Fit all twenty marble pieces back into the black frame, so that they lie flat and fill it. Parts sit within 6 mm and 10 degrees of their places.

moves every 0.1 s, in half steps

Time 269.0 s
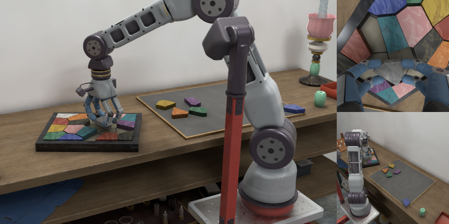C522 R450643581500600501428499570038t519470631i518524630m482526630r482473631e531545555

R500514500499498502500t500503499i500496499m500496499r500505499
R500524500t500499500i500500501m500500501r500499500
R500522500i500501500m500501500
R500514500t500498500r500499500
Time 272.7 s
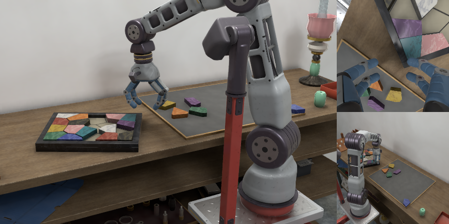C522 R486637602507600497407508536059t518462638i518538638m482537638r482462638e552538556

R566500566503464503500
R567500564503464503500
R567500564501464503500
R566498566501464503500
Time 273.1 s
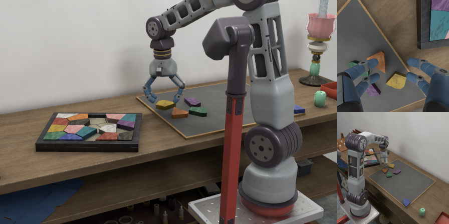C522 R500637616505600499401505509059t518462638i518538638m482537638r482462638e558537557

R566498566501464503500
R566500566501462503500
R566504566501462503500
R563510562501464503500
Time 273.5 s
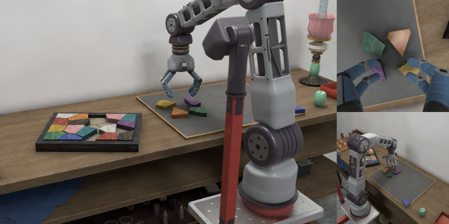C522 R514637631503600500402503482059t518462638i518538638m482537638r482462638e561537560

R554518552501470503500
R542524541501476503500
R526524526502482501500
R511522511500488500500
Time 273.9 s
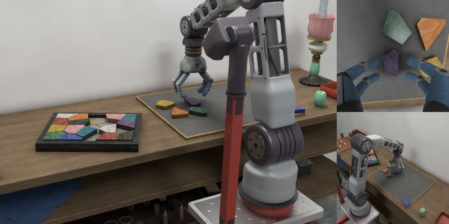C522 R523641639501600501406501465059t518462638i518538638m482537638r482462638e562538565

R501512503500494500500
R500504500
hold
hold
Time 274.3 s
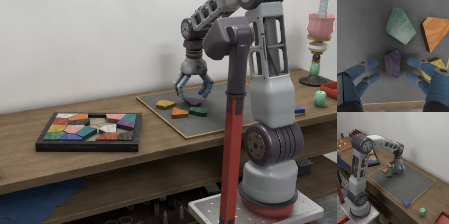C522 R524643640501600501408501461059t518462638i518538638m482537638r482462638e562538566

R500514500t500504495i500496495m500497495r500504495
R501528498t500505493i500495493m500495493r500505493
R501532498i500495494m500495494r500505494
R501524498i500495497m500495497r500505497
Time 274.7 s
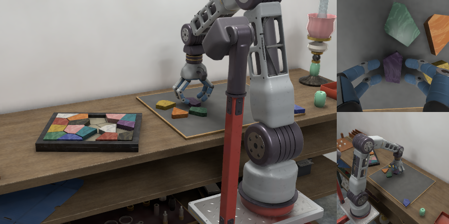C522 R524648640501600501408501461049t518467631i518532631m482532631r482468631e561539568

R500514500t500501499i500495499m500496499r500505499
R500506500t500502499i500495499m500496499
Rt500503500i500495500m500495500r500505500
Rt500503500i500495500m500495500r500505500
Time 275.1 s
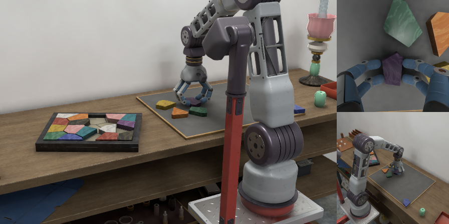C522 R524650640501600501408501461041t518470631i518526630m482527631r482474631e560539568

Rt500503500i500495500m500495500r500505500
Rt500505500i500500501m500495500r500500499
Rt500501500i500499500m500499500r500501500
Rt500504498i500493497m500494497r500507497
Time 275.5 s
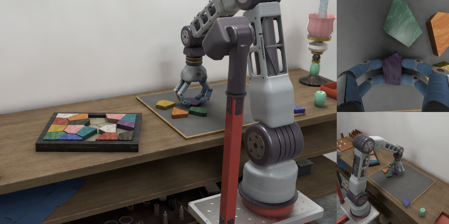C522 R524649640501600501408501461036t518472631i518525631m482524631r482475631e560539568

Rt500507496i500487494m500489494r500513494
Rt500509496i500486493m500487493r500515493
Rt500505498i500491497m500492497r500509497
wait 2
R500496500t500504498i500493497m500494498r500507497
R500490500t500503499i500495498m500496499r500505498
R500476500500502500500
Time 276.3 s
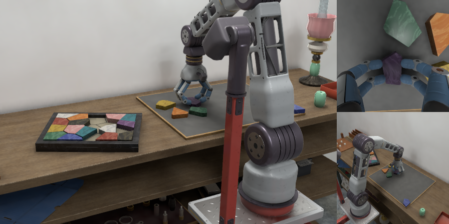C522 R524649640501600501408501461035t518473630i518524630m482523630r482476630e561539568

R493462495500504500500i500494498m500495498r500506498
R475458477500510500500t500504498i500493497m500494497
R453464455500516500500i500492497m500493497r500508497
R437474438500520500500t500505498i500491497m500492497r500509497
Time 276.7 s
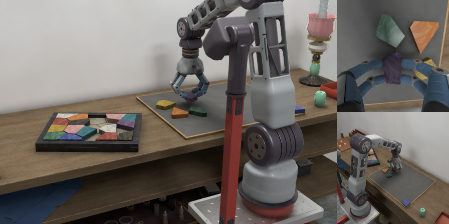C522 R519641635501600501405501468035t518473630i518524630m482523630r482476630e562538563

R428486428500524500500t500506498i500490496m500491496
R422496425499524502500m500490496r500510496
R422498425499524502500t500507497i500489495r500511495
R422500425499524502500i500488495m500489495r500512495
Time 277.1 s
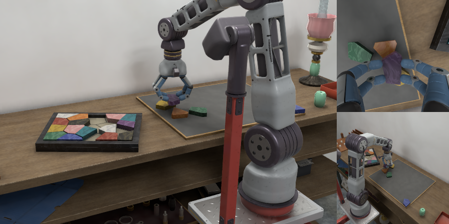C522 R503639619501600501401501485035t518473631i518524630m482523630r482476630e560537557

R423500424497524501500t500508496i500487494m500488494r500513494
R423500424497524501500
R422500425500526500500t501509496i500485493m500486493r500515493
R422502425500526500500
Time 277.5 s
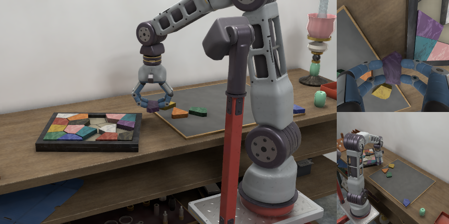C522 R486639603501600501400501504035t518473630i518524630m482523630r482476630e555537554

R425502424499524502500
R425500424499524502500
R423500424499524502500
R422502425499524502500
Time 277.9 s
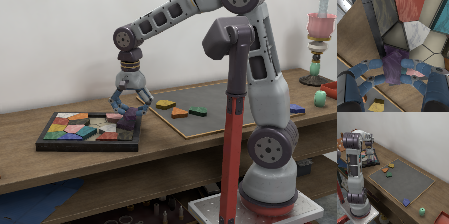C522 R472639589500600502402500520035t519473630i518524630m482523630r482476631e548539552

R424502426499524502500
R424502426497524501500
R426504427498524499500
R436508435500522500500
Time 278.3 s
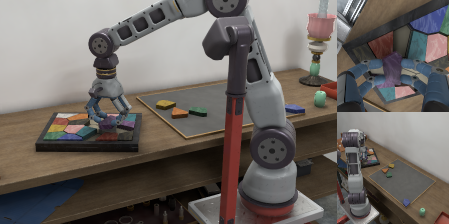C522 R453640571500600501408500539035t519473630i518524630m482523630r482476631e537542550

R446510446499518502500
R464512466499512502500
R482514482499506502500
R494510493
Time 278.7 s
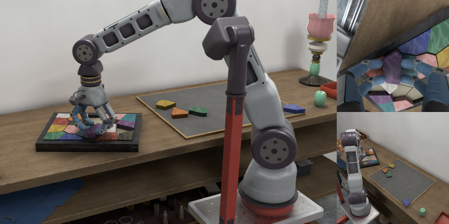C522 R445643562500600501412499548035t519473630i518524630m482523630r482476631e530545548

R498502499500502500500
hold
hold
R500500500503498499500
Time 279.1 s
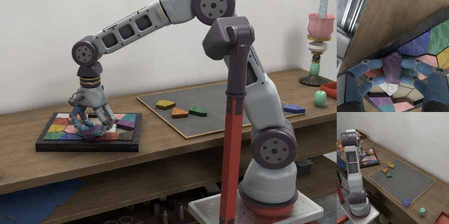C522 R445643562500600501413499549035t519473630i518524630m482523630r482476631e530545548

R500500500505498498500
R501504498505498498500
R500506500
R500510500
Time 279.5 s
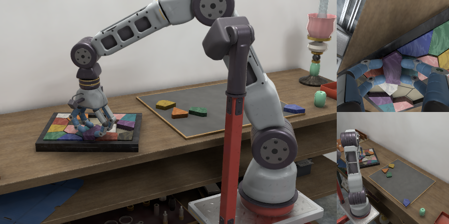C522 R445644562501600504412499548035t519473630i518524630m482523630r482476631e529545547

R502510501
hold
R500502500
hold
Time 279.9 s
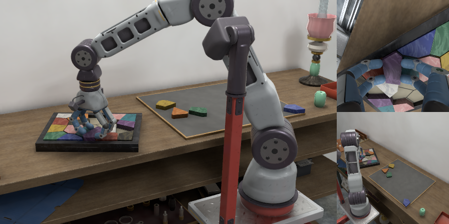C522 R445645562501600504412499548035t519473630i518524630m482523630r482476631e528545548

hold
Rt500507497i500488494m500490495r500511495
Rt500502500i500496499m500496499r500504499
Rt500499500i500501500m500501500r500499500
hold
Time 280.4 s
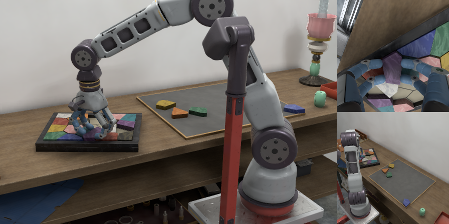C522 R445645562501600504412499548035t519473631i518524631m482523630r482476631e528545548

Rt500499500i500502500r500499500
Rt500497500i500504500m500505500r500496500
Ri500505500m500506500r500495500
Rt499499500
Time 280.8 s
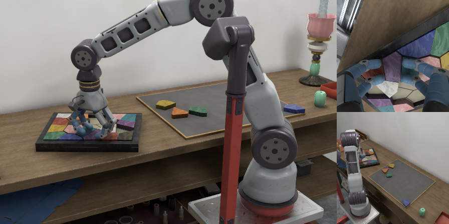C522 R445645562501600504412499548040t519470630i518527631m482526630r482474631e528545548

hold
hold
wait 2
R500498500
R500494500
